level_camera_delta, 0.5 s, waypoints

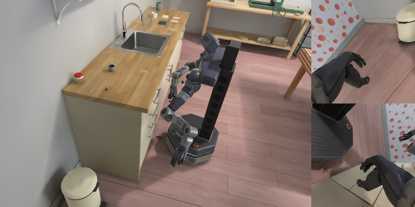R 230 1247 1590, -45 89 0, 35 18 -92, 32, tips 15 23 124, 24 71 125, 6 70 125, -10 40 66, -21 39 60. L 223 1179 831, 0 100 1, 55 0 84, 38, tips 15 -21 124, 24 -73 126, 6 -73 125, -10 -40 66, -22 -39 59. Camera 1805, 5 64 77, 100 -7 0

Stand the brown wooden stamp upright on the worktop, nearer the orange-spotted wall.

R501622500t500500500i500500500m500500500r500500500l501500500 L500623500500499500501t500500500i500500500m500500500r500500500l500500500
